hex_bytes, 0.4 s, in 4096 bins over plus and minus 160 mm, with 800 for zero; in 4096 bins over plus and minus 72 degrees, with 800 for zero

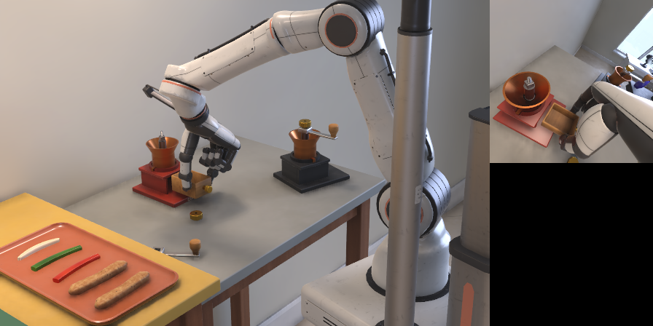R -132 807 1755, -22 97 -4, 65 18 74, 32, tips 21 30 176, 21 103 178, 9 64 89, -14 61 79, -31 60 72. Camera 866, -1 40 92, 100 3 0

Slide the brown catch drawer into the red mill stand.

8168168677F38007FFE15800800800800800800800800800800800800800800800
